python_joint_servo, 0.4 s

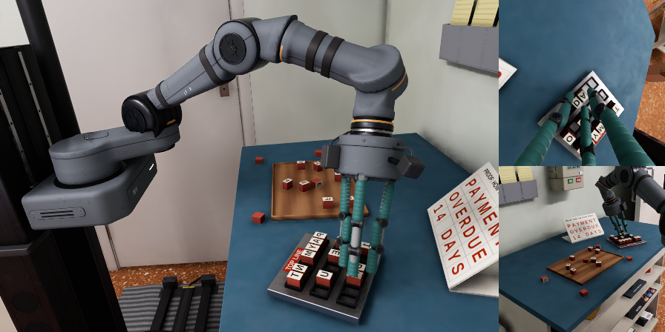R joints -25 51 55 57 -50 83 165, 582 -258 49, -18 -37 -91, -40 -82 42, 34. Torso joints 698. Base. Camera 458 -711 424, -6 92 -39, 100 2 -9
arm.servo_j([-0.439, 0.897, 0.958, 0.996, -0.876, 1.449, 2.886])
arm.gripper.move(0.034)
torso.move(0.698)
base.move(0.000, 0.000, 0.000)

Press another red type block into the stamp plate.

arm.servo_j([-0.415, 0.866, 0.920, 0.996, -0.884, 1.497, 2.826])
